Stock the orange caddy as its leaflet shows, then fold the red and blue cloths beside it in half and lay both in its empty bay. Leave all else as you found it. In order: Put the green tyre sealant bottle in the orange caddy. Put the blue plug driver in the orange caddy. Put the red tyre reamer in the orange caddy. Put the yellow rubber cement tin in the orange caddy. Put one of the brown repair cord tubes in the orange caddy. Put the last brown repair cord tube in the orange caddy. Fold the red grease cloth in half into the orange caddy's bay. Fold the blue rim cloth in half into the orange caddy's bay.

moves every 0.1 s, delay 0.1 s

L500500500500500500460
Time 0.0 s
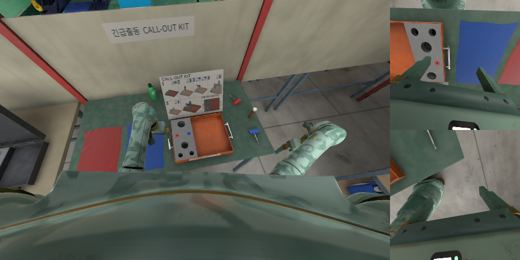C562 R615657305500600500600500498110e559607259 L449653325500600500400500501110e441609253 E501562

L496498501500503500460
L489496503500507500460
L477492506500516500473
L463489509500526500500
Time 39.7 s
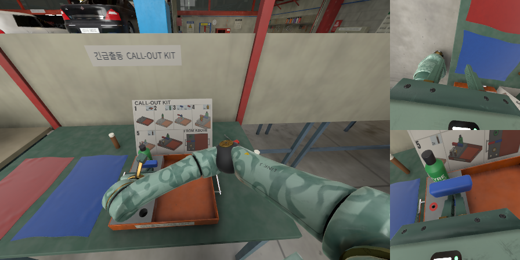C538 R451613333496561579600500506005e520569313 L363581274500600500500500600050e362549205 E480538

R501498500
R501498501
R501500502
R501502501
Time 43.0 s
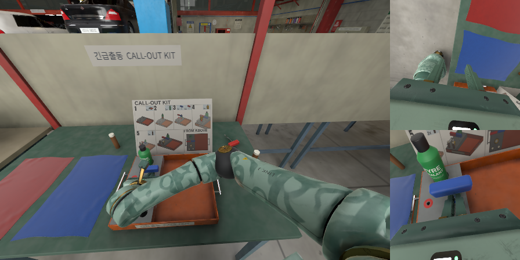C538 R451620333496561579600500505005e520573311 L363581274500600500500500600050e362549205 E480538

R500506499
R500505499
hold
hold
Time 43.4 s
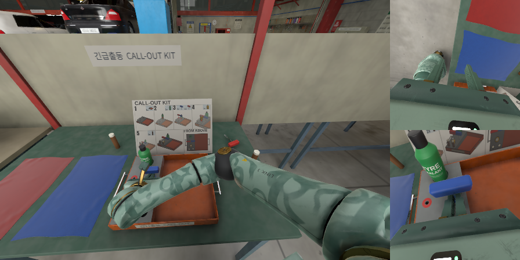C538 R451622333496560580600500505005e520574311 L363581274500600500500500600050e362549205 E480538

R500500500500500500500
hold
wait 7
R500500500500500500519
hold
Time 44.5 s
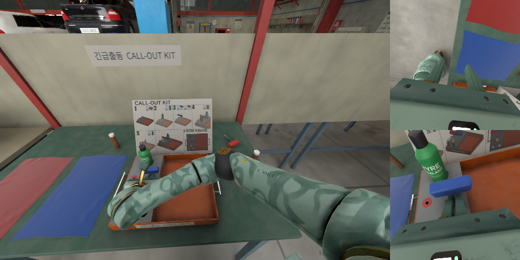C538 R451622333496560580600500505014e520574311 L363581274500600500500500600050e362549205 E480538

hold
hold
R501498498
R501497495499500500500
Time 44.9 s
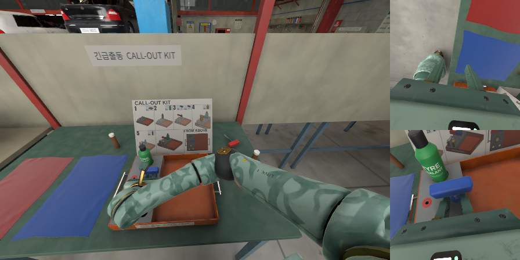C538 R451621332496560580600500505024e520574311 L363581274500600500500500600050e362549205 E480538

R502494488
R502485479499500500500
R505479475498497500540e503504500
R510479479496491500540e514496509
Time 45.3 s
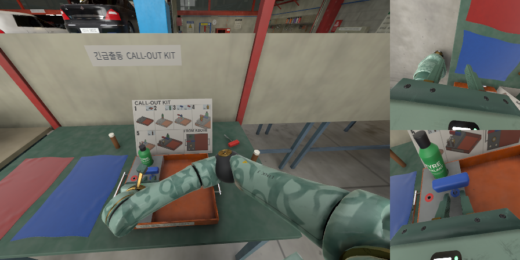C538 R452616325494562578600500507024e521576310 L363581274500600500500500600050e362549205 E480538

R517486491493484499540
R525495506489475497540
R531501516486468494540
R534503521485464492540
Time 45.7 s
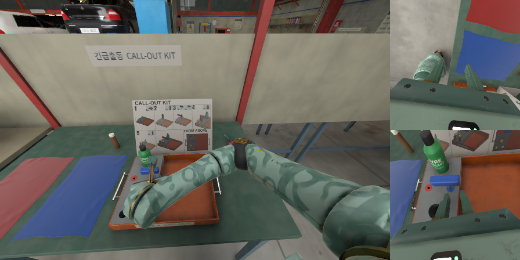C538 R461613325474573563592499539045e540568321 L363582274500600500500500600050e362549205 E480538

R536503522485463491524
R537503521487463489500
R538502521488463488500
R539502522490463487500
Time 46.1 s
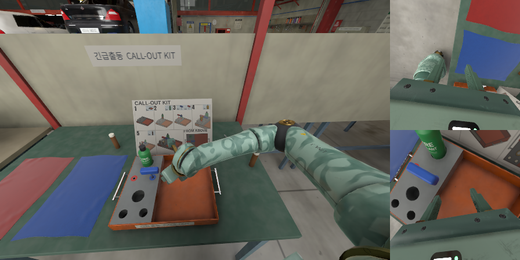C538 R476615334462588530560499580069e568557324 L363581274500600500500500600050e362549205 E480538

R540502524492463486500
R541502524494463484500
R542501525495464483500
R542501526498464483500
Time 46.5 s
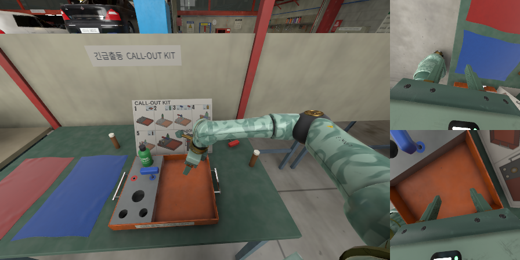C538 R493616343473596503512500599069e576550324 L363581274500600500500500600050e362549205 E480538

R542502526500464483500
R543503527503464483500
R543504529505464483500
R543505530507463484500
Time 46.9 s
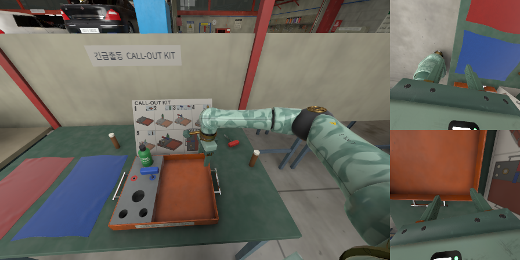C538 R510617354496600498461500592069e576548324 L363582274500600500500500600050e362549205 E480538

R542505531509464485500
R541505531512464487500
R540505532514464488500
R539505532515464490500
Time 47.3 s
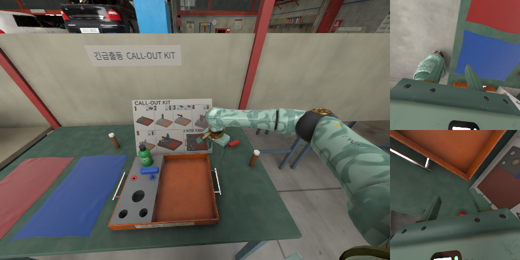C538 R527619367511598515420500560069e581550322 L363582274500600500500500600050e362549205 E480538

R538505533516464492500
R537504533516464494500
R536504532517464496500
R535504532518464499500
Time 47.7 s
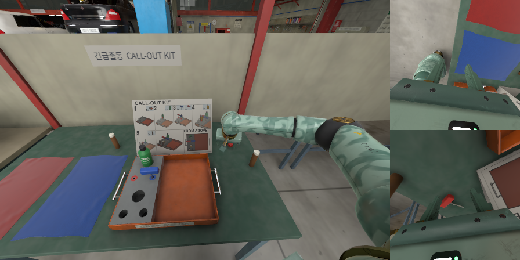C538 R542621380505591541401500514069e594553315 L363581274500600500500500600050e362549205 E480538

R533505530518464502500
R531504528516465504500
R527503524514469504500
R520500518512478504500
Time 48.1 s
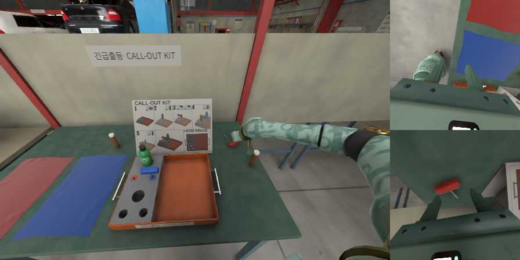C538 R555623392478580556406499465069e605554306 L363581274500600500500500600050e362549205 E480538

R512499511508487503500
hold
R502499501
hold
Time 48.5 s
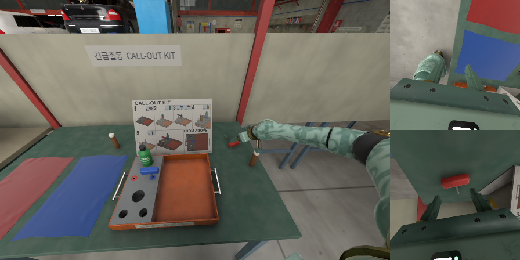C538 R558623394470575559411499455069e607554305 L363582274500600500500500600050e362549205 E480538

hold
R497505505501500500482
R492510510501500500464
R488517515501501500500e480509516
R488520518
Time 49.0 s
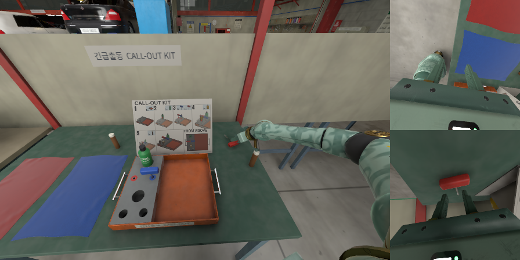C538 R555627398470575559411500455033e603556308 L363581274500600500500500600050e362549205 E480538

R490517516501501500500
R494512510
R497507506
R498505504
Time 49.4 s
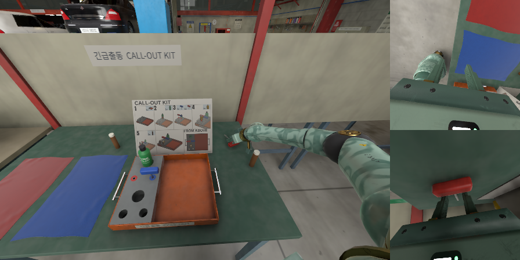C538 R552633403470574560410500456033e596559312 L363581274500600500500500600050e362549205 E480538

R499504503
R499503502500500500466
hold
hold
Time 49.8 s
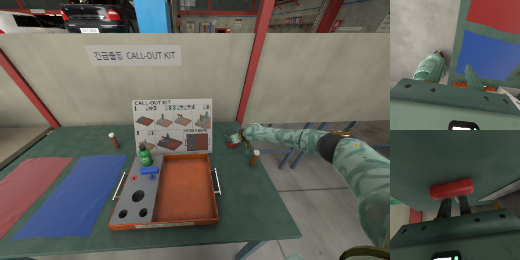C538 R552634404470574560410500456006e594561313 L363581274500600500500500600050e362549205 E480538

hold
R501498500
R501492500
R500484500
R500470500
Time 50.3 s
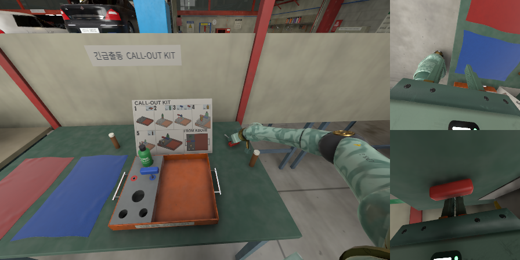C538 R552631404471574560410500456005e595559312 L363581274500600500500500600050e362549205 E480538

R500458500
R500451499500501500500
R497451498499502500500
R490458493496509499500
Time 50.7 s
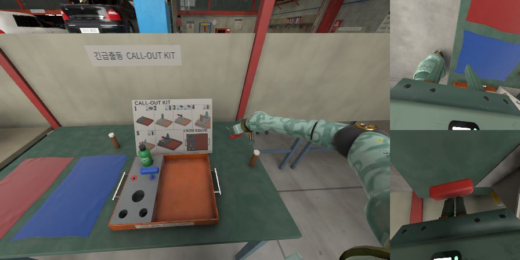C538 R552613404471574561410500457005e601551311 L363581274500600500500500600050e362549205 E480538

R482468487492517497500
R473478480489527496500
R466486475486534497500e467485523
R463490472485537498500e456484527
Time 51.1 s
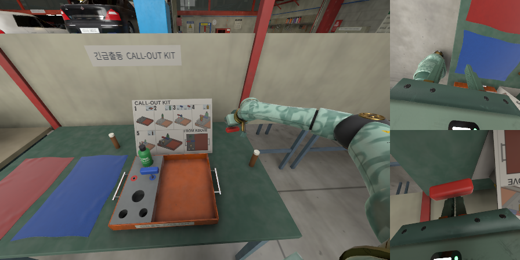C538 R541604396493584554401499490005e594546316 L363581274500600500500500600050e362549205 E480538

R461490470484537500500e451484526
R460491468483537502500e449485522
R458491467483538505500e449485518
R456491467484538507500e452485513
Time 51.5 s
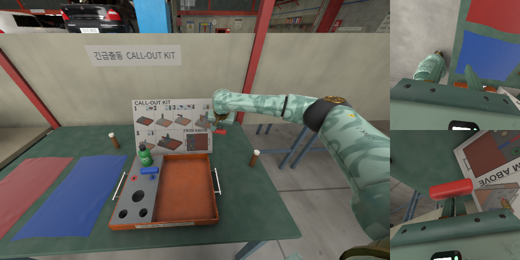C538 R525600384513594531409499542005e575539324 L363581274500600500500500600050e362549205 E480538

R455491467486537509500e458486509
R454490467487537511500
R453491468489537513500
R453491469491537514500
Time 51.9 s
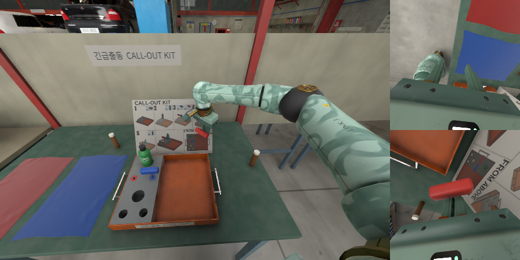C538 R506596371508599507443498582005e561534327 L363581274500600500500500600050e362549205 E480538

R452491470492537515500
R451492471494537517500
R451494472497537518500
R451496472499537518500e499492499
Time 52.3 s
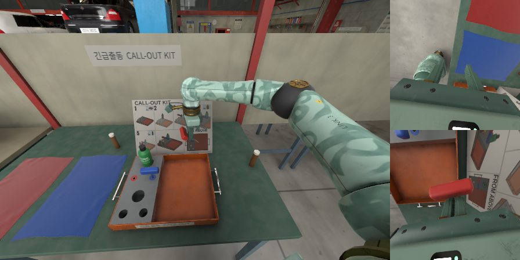C538 R486593360487599501494498600005e557532327 L363581274500600500500500600050e362549205 E480538

R451496474501537518500e496491499
R451495475504537518500
R452495475506537517500
R453494476508536516500
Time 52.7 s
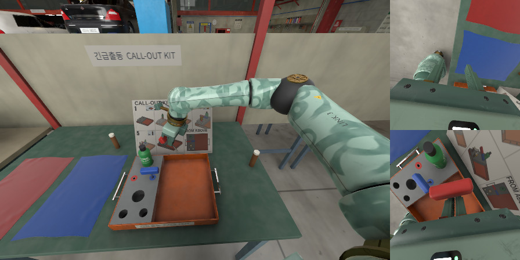C538 R466592350469593518546498589005e552527327 L363581274500600500500500600050e362549205 E480538

R453495476510536515500
R454494477512536514500
R455494477513537512500
R457494477515537510500
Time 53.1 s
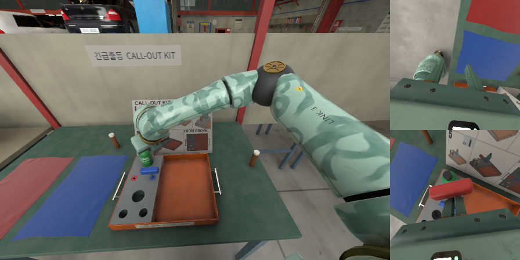C538 R448590341470583548584499554005e531520322 L363581274500600500500500600050e362549205 E480538

R460495478516536508500
R465499480515531505500
R472507483512525503500e442521461
R483519488508515502500e465536479
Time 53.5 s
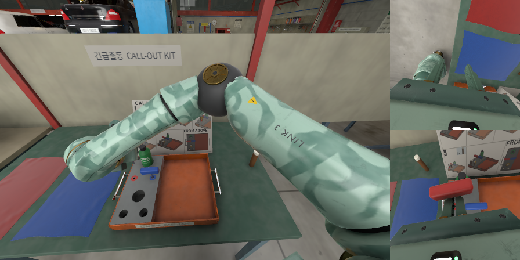C538 R433590334493569572599499511005e502522305 L363582274500600500500500600050e362549205 E480538

R493530493504507502500e485543495
R498535498e497546503
R499534499e500544503
R500527499e502534502
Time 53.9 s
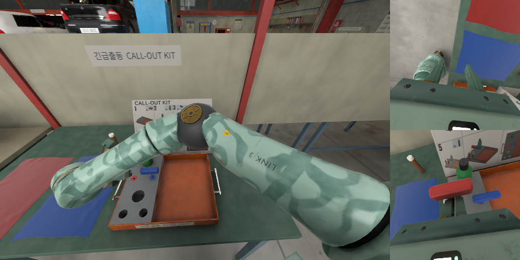C538 R431604332497567574600500504005e498540304 L363582274500600500500500600050e362549205 E480538

R500518499e501522500
R501508499e501510500
hold
hold
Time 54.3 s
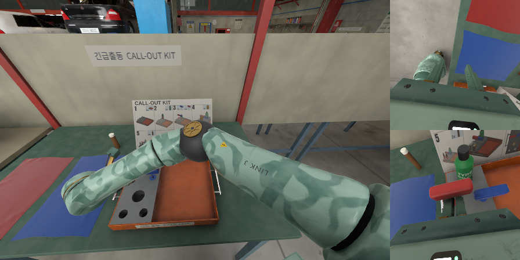C538 R431609332496567574600500505005e499546305 L363582274500600500500500600050e362549205 E480538

hold
R500500500
R499501500
R499504500
R499505500e499508499
R499505501e500510499
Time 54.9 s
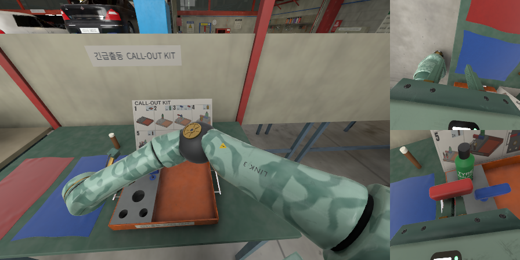C538 R431610332496567575600500505005e498547304 L363582274500600500500500600050e362549205 E480538

R500505500e501510500
R500505500e502509500
R500506499e501509499
R500505500e501509499
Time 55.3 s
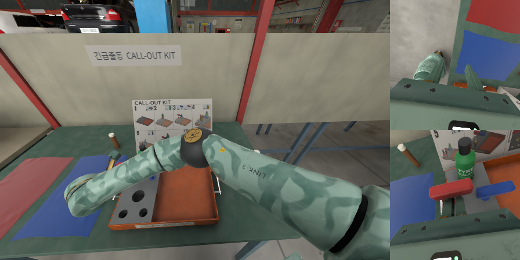C538 R431613332497567574600500505005e499551304 L363581274500600500500500600050e362549205 E480538

R500505499e501509499
R500505499e501508499
R500505499e501507499
R500506499e501507499
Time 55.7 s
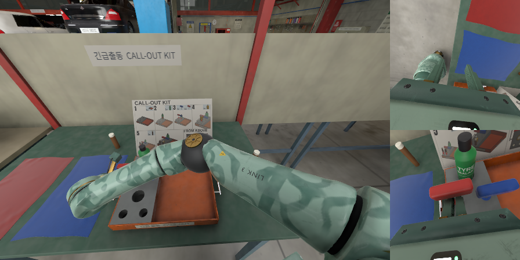C538 R431615332497566575600500505005e499555303 L363581274500600500500500600050e362549205 E480538

R500505499e500507499
R500505499e500506498
R500505499e500506498
R500505499e500506498
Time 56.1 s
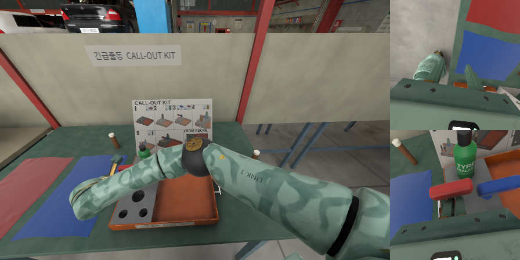C538 R431618333497566575600500504005e499558303 L363582274500600500500500600050e362549205 E480538

R500506499e500507499
R499506499e500508498
R499505499
R500504498
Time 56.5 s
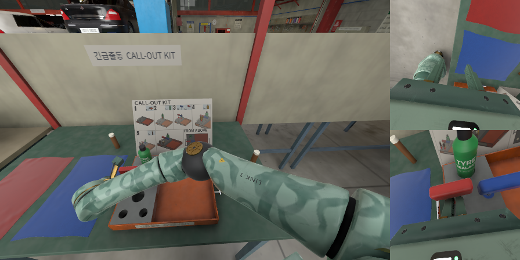C538 R431620333497566575600500504005e499560302 L363581274500600500500500600050e362549205 E480538

R500505498
hold
hold
R500499500500500500500
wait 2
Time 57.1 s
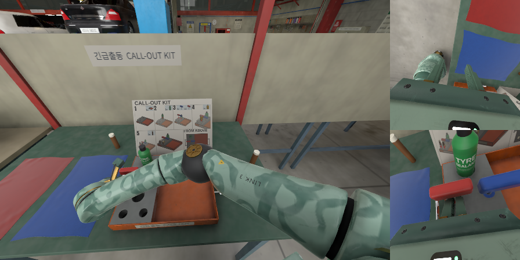C538 R431621333497566575600499504005e499561301 L363581274500600500500500600050e362549205 E480538

hold
R500500499500500500519
hold
hold
hold
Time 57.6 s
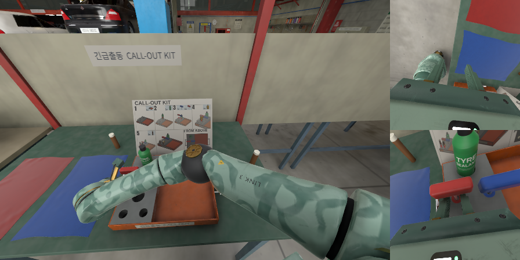C538 R431621332497566575600499504024e499561301 L363581274500600500500500600050e362549205 E480538

R501499500
R501497496
R500493491499500501500e502503501
R500484482e503504502
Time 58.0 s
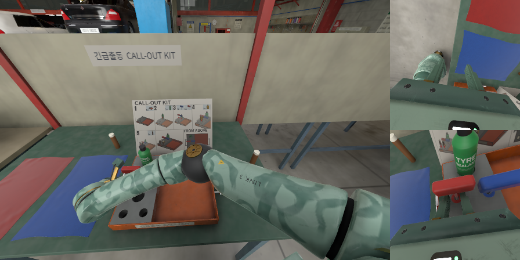C538 R431621331497566575600499504024e500561302 L363581274500600500500500600050e362549205 E480538

R502475474
R502465471
R502457474
R501452481
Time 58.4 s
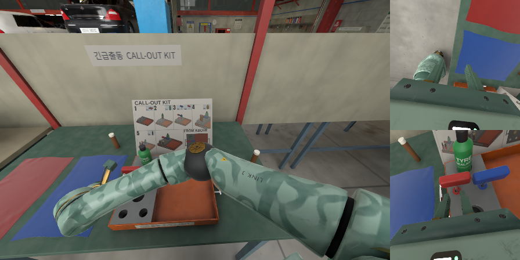C538 R431609321496567574600500505024e500558303 L363581274500600500500500600050e362549205 E480538

R501450487e495468503
R501449491e494461503
R501452492e495459501
R501463494e495466499
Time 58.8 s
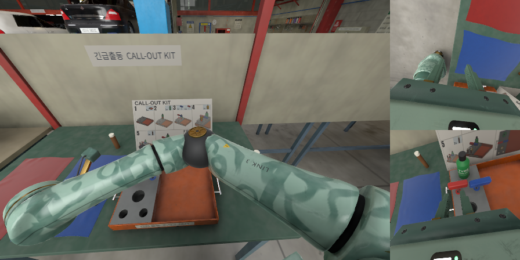C538 R431589316496567574600501505024e498544305 L363581274500600500500500600050e362549205 E480538

R501475496e497472498
R501488498
hold
R500499499
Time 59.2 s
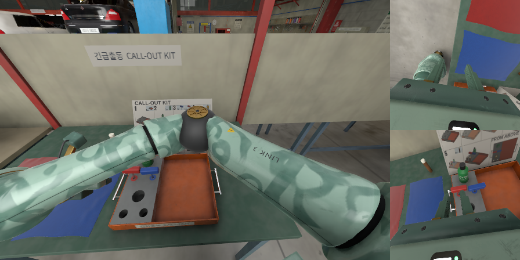C538 R431580314496567574600500505024e498537304 L363582274500600500500500600050e362549205 E480538

hold
hold
R501499500 B500500497
B501501491
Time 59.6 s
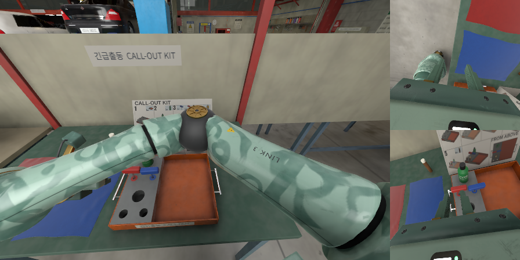C538 R431580314496567574600500505024e498537304 L363582274500600500500500600050e362549206 E480538

B501502485
B501502478
B502502471
B503503464
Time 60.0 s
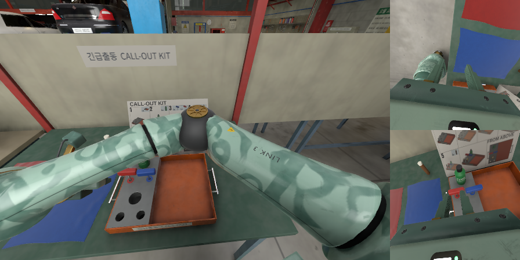C538 R431580314497567574600500504024e499537304 L363582274500600500500500600050e362549207 E480538

B503504458
B503505452
B504505446
B504505441
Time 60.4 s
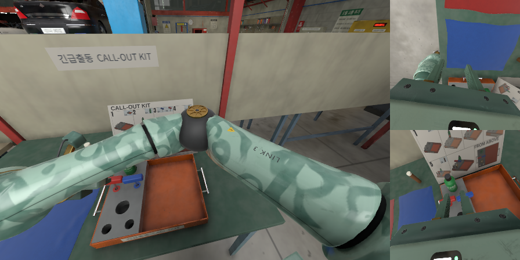C538 R431580314496567574600500505024e499537305 L363582274500600500500500600050e362549208 E480538

B505506436
B505506431
B505507427
B505507423
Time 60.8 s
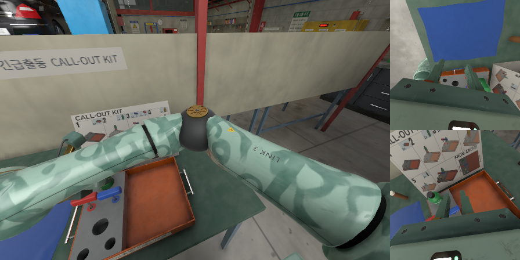C538 R431580314496567574600500505024e500537304 L363582274500600500500500600050e362549209 E480538

B506507420
B506507417
B506508415
B507508412
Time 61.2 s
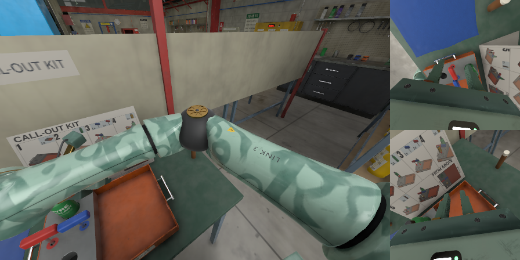C538 R431580314496567574600500505024e500537304 L363582274500600500500500600050e362549210 E480538

B507508412
B507508412
B506508411
B506508412
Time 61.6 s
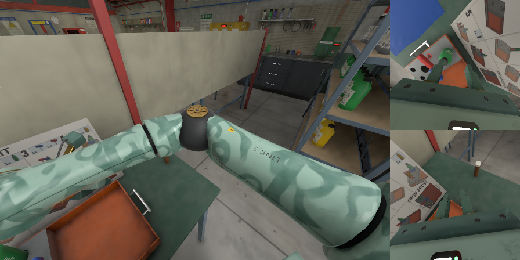C538 R431580314496567574600500505024e500537304 L363582274500600500500500600050e362549210 E480538

B506508412
B507507414
B507507416
B506507419
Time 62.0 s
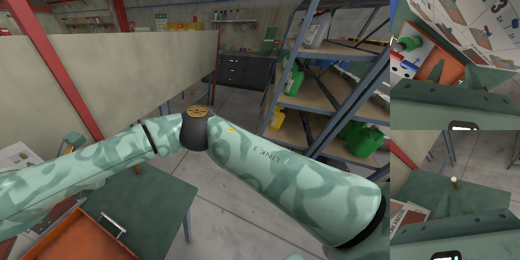C538 R431580314496567574600500505024e500537304 L363582274500600500500500600050e362549210 E480538

B505507422
B505507426
B505507430
B505506434
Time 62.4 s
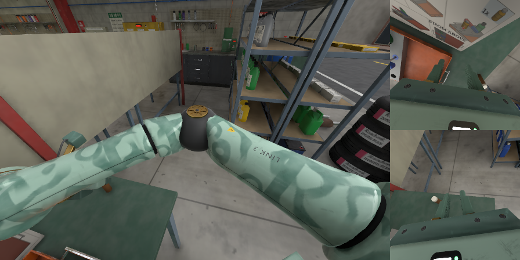C538 R431580314496567574600500505024e500537304 L363582274500600500500500600050e362549209 E480538

B505505440
B504505445
B503504451
B503504456
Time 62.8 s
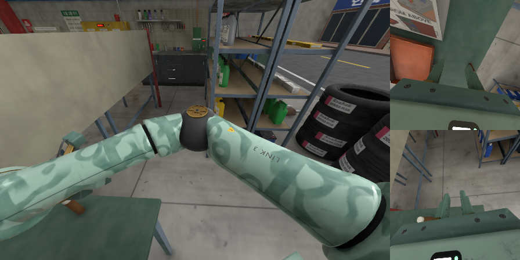C538 R431580314496567574600500505024e499537304 L363582274500600500500500600050e362549207 E480538

B503504463
B502503469
B502502476
B501501483
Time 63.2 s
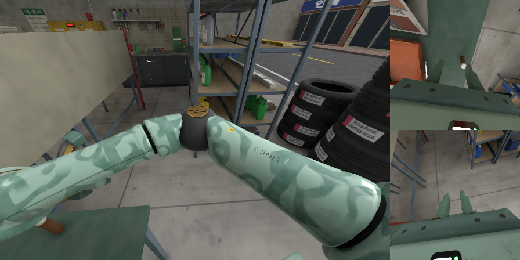C538 R431580314496567574600500505024e498537304 L363582274500600500500500600050e362549206 E480538

B500501490
hold
hold
hold
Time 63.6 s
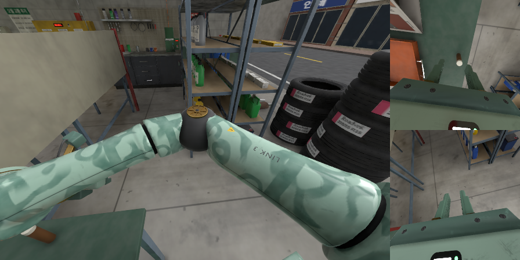C538 R431580314496567574600500505024e498537304 L363582274500600500500500600050e362549205 E480538

hold
E504500
E521500
E551500
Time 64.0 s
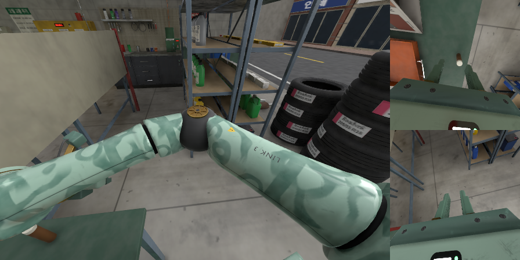C538 R433580316498567574600500503024e499537304 L364582277500600500502500600050e362549208 E481538

E586500
E617500
E638500
E646500
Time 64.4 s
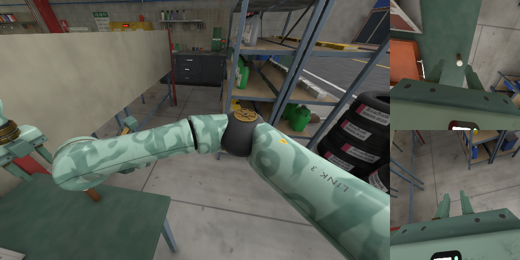C538 R473580334528567569592500462024e529537296 L394582327500600500543500590050e364549264 E505538

E638500
E617500
E585500
hold
